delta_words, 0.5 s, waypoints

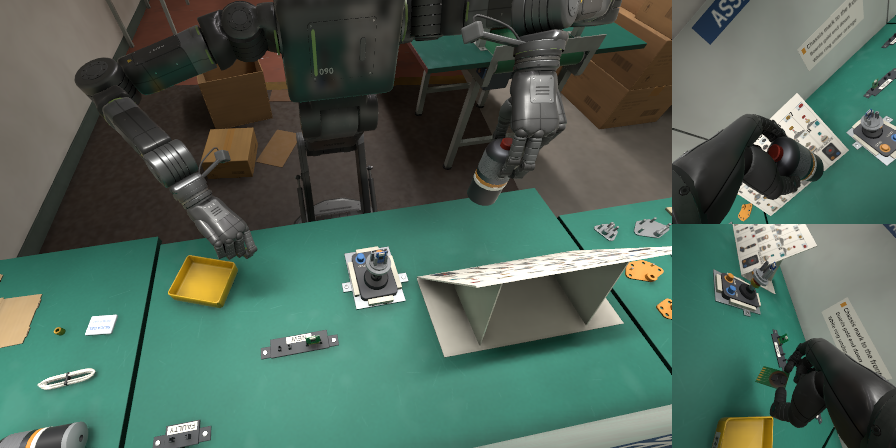R -228 594 361, -4 97 -22, 85 -9 -53, 14, tips 17 26 106, 17 66 108, 6 44 68, -10 41 60, -21 41 55. L 279 390 422, -1 100 0, 0 0 100, 50, tips 14 -13 124, 23 -78 125, 6 -77 125, -10 -43 56, -22 -42 51. Base. Camera 734, -2 81 59, 100 2 0

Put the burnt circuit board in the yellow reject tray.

R left 109 down 71 away 2 tipaway 12 cw 14 tipright 4 close 3t499501500i500497499m500500500r500500500l500500500 L left 1 up 1 close 14t502467492i499517497m499516496r500501500l500500500 B500500500
